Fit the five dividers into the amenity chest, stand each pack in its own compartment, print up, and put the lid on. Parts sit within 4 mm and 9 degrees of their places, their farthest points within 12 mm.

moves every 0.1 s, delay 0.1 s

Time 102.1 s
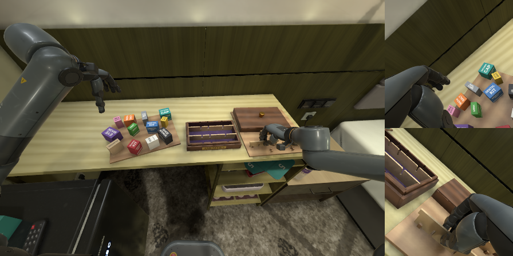C547 R585631351497599513480486597001t517538625i524557626m506555625r487540567e627540253 L428575354500600501499501400096t517513622i529394623m506393625r482393621e386579268

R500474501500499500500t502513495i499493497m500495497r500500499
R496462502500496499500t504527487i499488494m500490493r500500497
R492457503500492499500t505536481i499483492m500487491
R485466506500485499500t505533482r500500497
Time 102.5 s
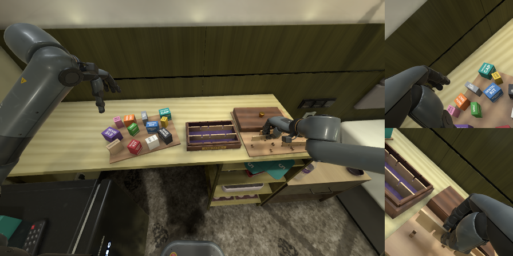C547 R584616352497599514474486596000t517541623i524556625m506554624r487540564e627534248 L428575354500600501499501400096t517513622i529394623m506393625r482393621e386580268

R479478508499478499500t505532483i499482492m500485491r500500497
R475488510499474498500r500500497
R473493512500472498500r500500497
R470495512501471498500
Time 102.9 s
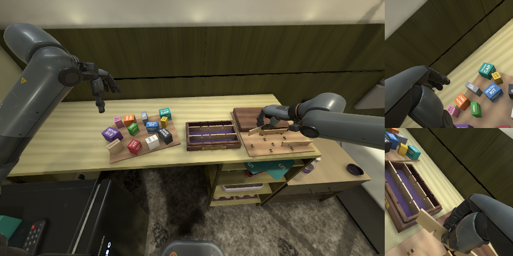C547 R573609356495599512442487580000t516541623i524556625m506554624r487540561e624531256 L428575354500600501499501400096t517513622i529394623m506393625r482393621e386580268

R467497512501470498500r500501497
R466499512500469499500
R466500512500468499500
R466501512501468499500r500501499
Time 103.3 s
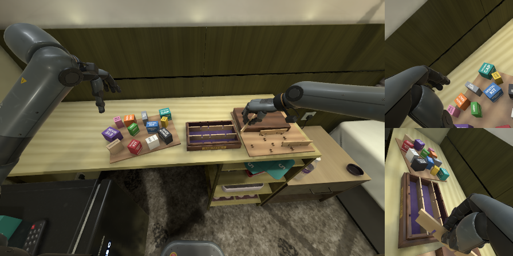C547 R557608362492599509409489540000t516541623i524556625m506554624r487541558e619534271 L428575354500600501499501400096t517513622i529394623m506393625r482393621e386579268

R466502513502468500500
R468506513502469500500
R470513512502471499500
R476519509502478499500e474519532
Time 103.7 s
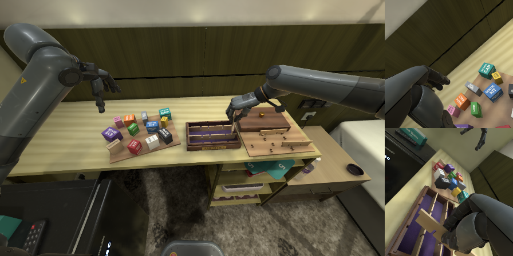C547 R543613367489599508401489497000t516541623i524556625m506554624r487542557e609543288 L428575354500600501499501400096t517513622i529394623m506393625r482393621e386579268

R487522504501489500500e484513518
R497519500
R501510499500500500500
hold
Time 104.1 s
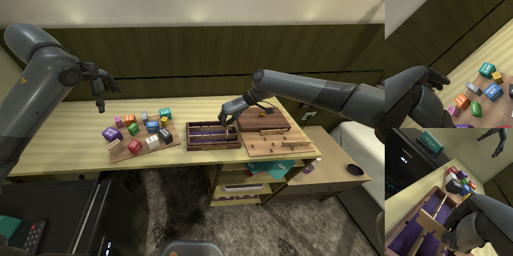C547 R541619367488599507401489491000t516541623i524556625m506554624r487542557e605547293 L428575354500600501499501400096t517513622i529394623m506393625r482393621e386580268

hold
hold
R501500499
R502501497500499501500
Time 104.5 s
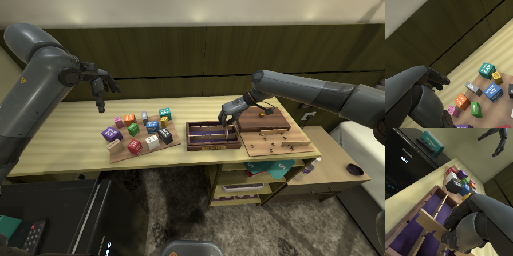C547 R542619367488599507401489491000t516541623i524556625m506554624r487542557e605547293 L428575354500600501499501400096t517513622i529394623m506393625r482393621e386580268

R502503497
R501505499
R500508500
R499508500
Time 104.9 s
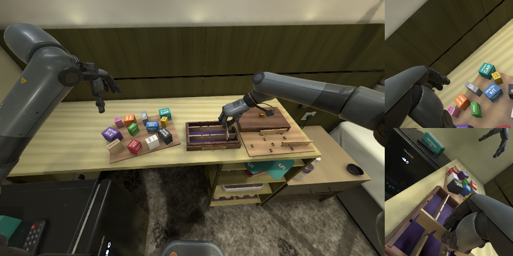C547 R542621367487599507401488490000t516541623i524556625m506554624r487542557e605549293 L428575354500600501499501400096t517513622i529394623m506393625r482393621e386580268

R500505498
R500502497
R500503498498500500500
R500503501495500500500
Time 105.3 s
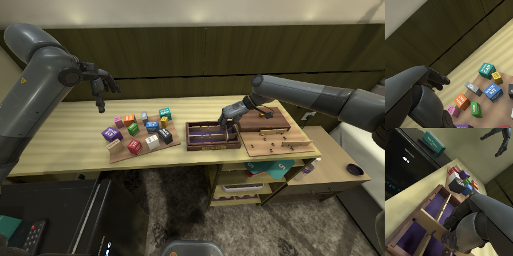C547 R542623366487599506401488491000t516541623i524556625m506554624r487542557e605550293 L428575354500600501499501400096t517513622i529394623m506393625r482393621e386580268

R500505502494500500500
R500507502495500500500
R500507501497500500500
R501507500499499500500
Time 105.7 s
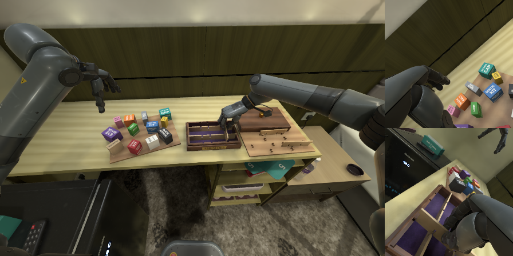C547 R542624367487599499401487491000t516541623i524556625m506554624r487542557e602552296 L428575354500600501499501400096t517513622i529394623m506393625r482393621e386580268

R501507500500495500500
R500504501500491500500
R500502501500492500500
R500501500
